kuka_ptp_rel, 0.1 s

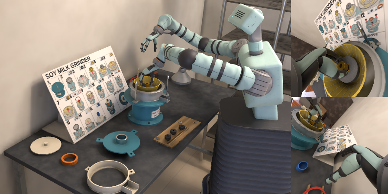R joints 62 62 -10 80 -121 95 126, 631 -324 282, 12 12 -99, 70 70 17, 80, tips 13 -8 104, 18 84 106, 3 87 105. L joints 118 26 -94 78 105 -101 139, 603 -22 203, -1 -1 -100, -88 -48 2, 24, tips 12 -20 104, 20 -58 105, 6 -56 105. Torso joints 153. Base. Camera 440 1610 978, 9 -88 -46, -99 -13 5

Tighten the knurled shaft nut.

R: GRIP(79.9)
L: PTP_REL {A1 0.43, A2 -1.13, A3 -0.54, A4 -2.06, A5 2.68, A6 -1.60, A7 2.20}
L: GRIP(19.9)
L: SET_thumb({thumb_x -0.3, thumb_y 2.8, thumb_z 0.1})
L: SET_index({index_x 0.0, index_y 1.2, index_z 0.0})
L: SET_middle({middle_x 0.0, middle_y 1.8, middle_z 0.1})
